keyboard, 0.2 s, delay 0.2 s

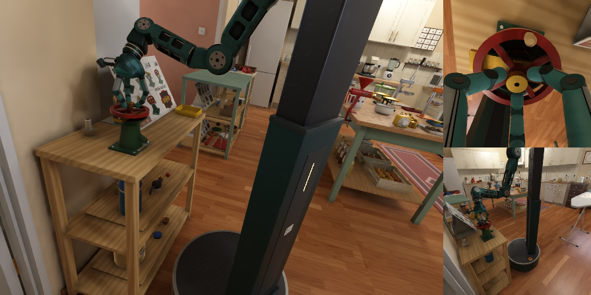R -280 267 806, 1 100 0, 51 0 86, 32, tips 0 -25 152, 21 12 152, -21 12 152. Base. Camera 438, 7 43 90, 99 -15 0

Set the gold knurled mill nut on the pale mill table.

> d1 e21 x5 thumb 0 2 1 index -2 -1 0 middle 4 -2 1
